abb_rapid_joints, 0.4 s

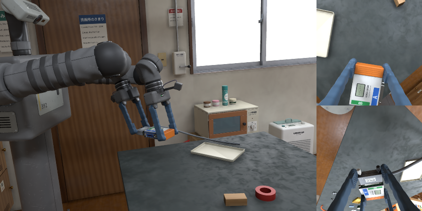R joints 100 -3 -96 106 -140 122 -84, 412 80 148, 34 -21 -92, 50 87 -1, 58. L joints 83 24 -78 105 -141 110 14, 529 13 143, 23 -13 -96, -50 -87 0, 64. Camera 632 -924 448, -13 97 -21, 99 12 -6
T_ROB_R: MoveAbsJ [99.9,-3.0,-96.3,106.3,-140.0,122.4,-84.2], vmax, fine, tool0;
T_ROB_R: g_MoveTo 58.3;
T_ROB_L: MoveAbsJ [82.6,24.2,-78.3,105.2,-141.1,109.5,14.0], vmax, fine, tool0;
T_ROB_L: g_MoveTo 63.6;

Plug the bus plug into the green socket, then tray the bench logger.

T_ROB_R: MoveAbsJ [100.2,-4.2,-96.3,106.5,-140.1,123.0,-82.8], vmax, fine, tool0;
T_ROB_R: g_MoveTo 48.4;
T_ROB_L: MoveAbsJ [83.0,24.1,-78.4,104.9,-140.4,110.4,13.5], vmax, fine, tool0;
T_ROB_L: g_MoveTo 53.8;
